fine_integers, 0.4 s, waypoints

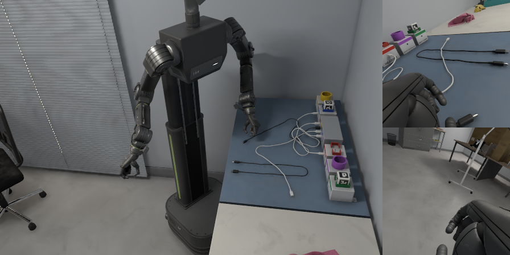R 148 -499 112, 33 -12 -94, -34 -94 0, 10, tips 14 23 91, 14 56 92, 5 37 62, -8 34 55, -18 33 50. L 234 165 39, -1 -44 -90, -100 2 0, 11, tips 14 -23 90, 15 -56 91, 6 -37 63, -8 -34 56, -18 -33 50. Base. Camera 1238 -908 1152, -67 47 -58, 62 78 -9
14772,-49900,11208,29907,-5288,5353,1036,1417,2314,9069,1439,5561,9160,538,3659,6224,-809,3371,5539,-1832,3320,4965,23356,16535,3891,19493,-19857,4527,1126,1419,-2276,9045,1456,-5631,9126,558,-3693,6271,-824,-3401,5571,-1832,-3288,5040,0,0,0

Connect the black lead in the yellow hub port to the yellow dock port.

14771,-49899,11208,29909,-5290,5367,1039,1431,2322,9139,1425,5567,9161,537,3670,6236,-830,3395,5466,-1812,3322,4941,23136,14551,-284,19496,-19854,4525,1103,1428,-2267,9046,1455,-5641,9131,558,-3696,6283,-826,-3386,5586,-1804,-3217,4986,-1,-17,1
